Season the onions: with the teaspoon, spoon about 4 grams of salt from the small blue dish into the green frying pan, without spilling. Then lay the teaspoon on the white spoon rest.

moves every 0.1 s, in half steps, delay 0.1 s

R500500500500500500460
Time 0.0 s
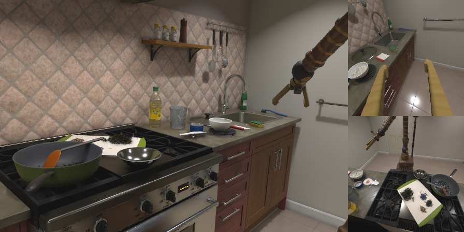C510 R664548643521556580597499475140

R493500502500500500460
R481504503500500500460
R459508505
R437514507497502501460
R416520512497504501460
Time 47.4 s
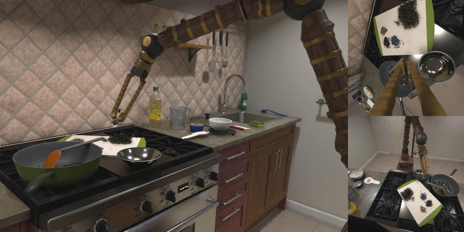C510 R443557540458591497591542501004

R569508604504508489500
R569508604504510491500
R568508606504510491500
R568508606504508489500
R567508604504508489500
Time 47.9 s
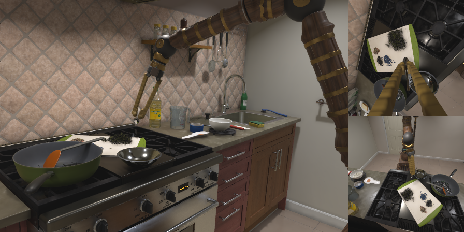C510 R461559568465593502593535495004

R567508604504508491500
R566508605504508491500
R566508605502508490500
R566508605502508490500
R567508604502508490500
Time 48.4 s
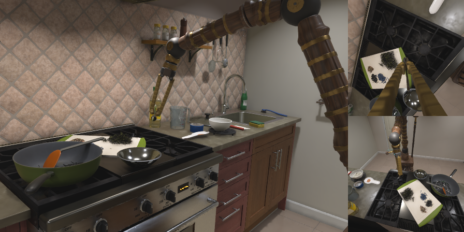C510 R481561599473596506596527488004

R566508605504508491500
R566508605504508491500
R567506604502508490500
R567508604500508489500
R564506605500508489500
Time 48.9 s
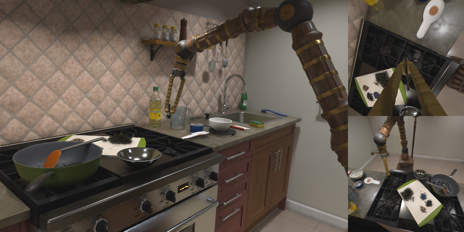C510 R498563627482598508596520482004

R564506605502508490500
R564508605502508490500
R564506605501508492500
R566508605499508491500
R566506605499508491500
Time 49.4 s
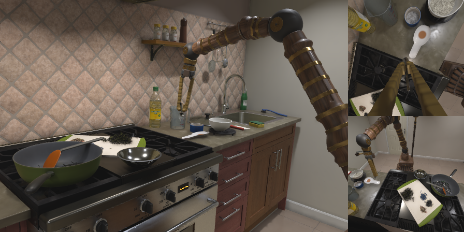C510 R516564656490599507596512475004

R564508605500508489500
R564506605502508490500
R566508605501508492500
R561518601498506493500
R559534596497506492500
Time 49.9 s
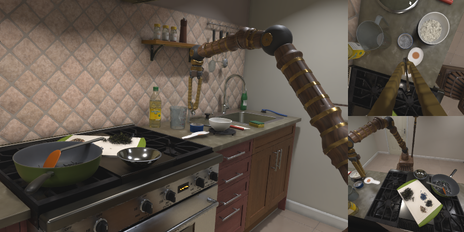C510 R534566684498600506594504468004

R546556574496506494500
R529574546497504497500
R515570523498502499500
R505548509
R499522502
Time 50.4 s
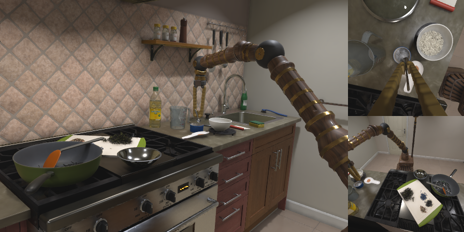C510 R542582698501600502593500464004

R498508499
hold
hold
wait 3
R501498498
hold
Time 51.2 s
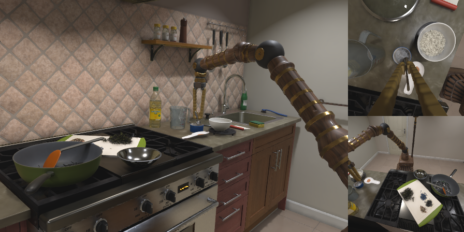C510 R542584698501600502593500464004

hold
hold
R502516501500498500500
R504534501499498502500
R504540501499498504500
R503536503
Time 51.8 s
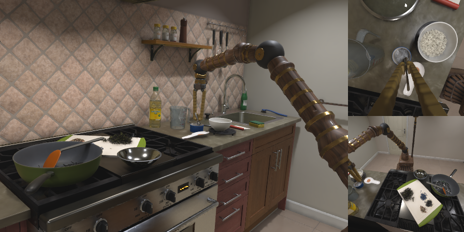C510 R543588698500600502594500465004

R505528509
R506520511
R509510516
R511502521503500499500
R508500524505500498500
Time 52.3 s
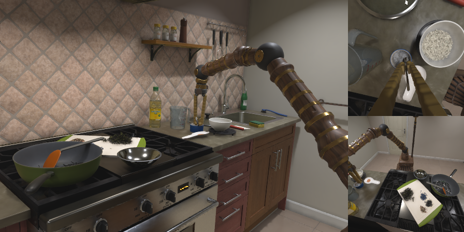C510 R544594700499600502594501465004

R504498523508500497500
R498498510520500493500
R493492497530500488500
R479488483523500492500
R471492476505500498500
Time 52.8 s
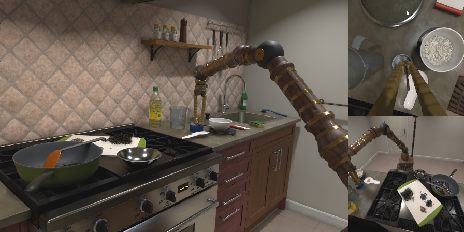C510 R545594705503599511594501466004

R478498480490500503500
R485502490484500507500
R496508505480500507500
R504506517482500508500
R507506520
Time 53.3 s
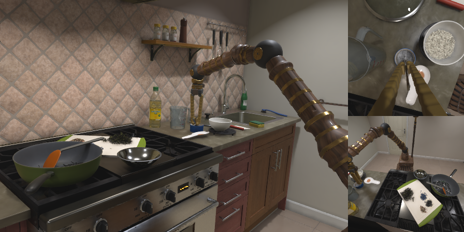C510 R539594701503599511594501465004

R508504518504500500500
R505504515518500492500
R504504512523500490500
R502502505520500493500
R502500501515500495500
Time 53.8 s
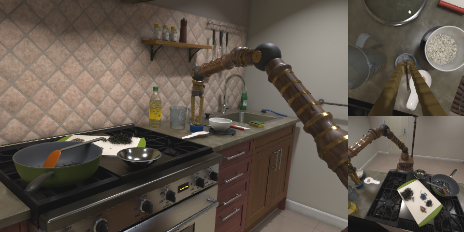C510 R541595706503599512594501465004

R501496498516500493500
R498492495521500491500
R497490492528500489500
R499490491530500488500
R497488490536500486500
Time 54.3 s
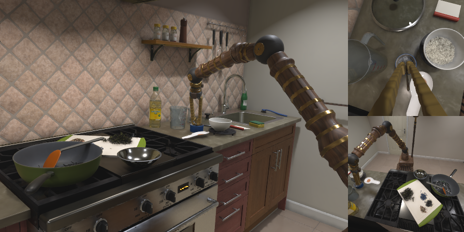C510 R541595706510595529594501466004

R497492490541500484500
R495490490543500483500
R496490488541502484500
R496488488538502485500
R495490490536500486500
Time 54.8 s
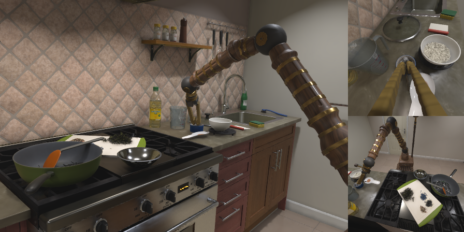C510 R540592703522575562594501466004

R497490492536500486500
R497490492536500486500
R498492495530500488500
R497492497521500491500
R500496500510502495500
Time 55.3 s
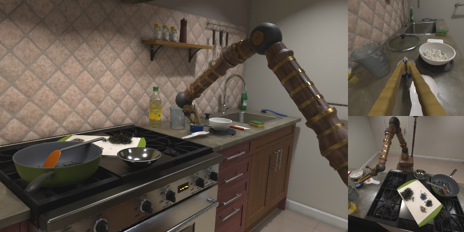C510 R539590700529549582594500466004

R500498500
hold
hold
hold
hold
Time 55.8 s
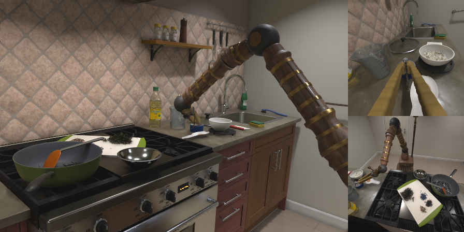C510 R539590700531545584594500465004

hold
R495492491500498500500
R488484480
R480472464500496500500
R471462448500494500500
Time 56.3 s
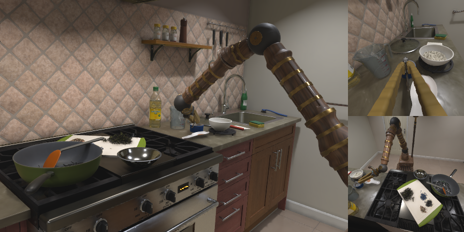C510 R538588698530545584594500466004

R461448431500492500500
R453442422498490499500
R449448416497490501500
R448456413497490501500
R448464409500490500500
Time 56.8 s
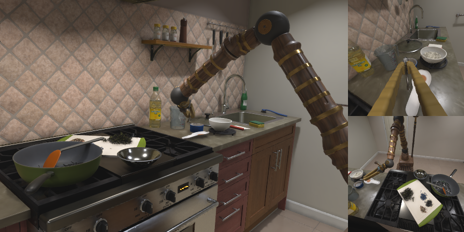C510 R527575680523545586597500474004

R445472405500490500500
R443486405497490501500
R442490406497490501500
R445496405498490499500
R443496405498490499500
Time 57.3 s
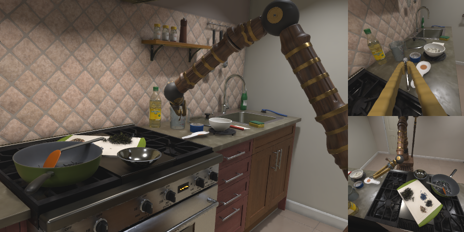C510 R512569654515545588599500483004

R443496405497490501500
R441498404497492501500
R441498404497490501500
R443498405498490499500
R445496405498490499500
